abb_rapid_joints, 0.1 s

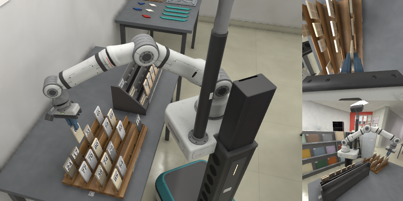R joints -81 51 63 5 77 116, 143 643 199, -12 -17 -98, 59 78 -21, 6. Torso joints 591. Base. Camera -706 648 1113, 66 -28 -69, -38 -92 1
MoveAbsJ [-80.9,51.1,62.7,5.4,76.8,115.9], vmax, fine, tool0;
g_MoveTo 6.2;
Set_torso [591.1];
Set_base [0.0,0.0,0.0];

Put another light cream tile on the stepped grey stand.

MoveAbsJ [-78.7,47.3,63.3,4.9,80.4,114.1], vmax, fine, tool0;
g_MoveTo 0.2;
Set_base [-0.1,0.0,0.0];
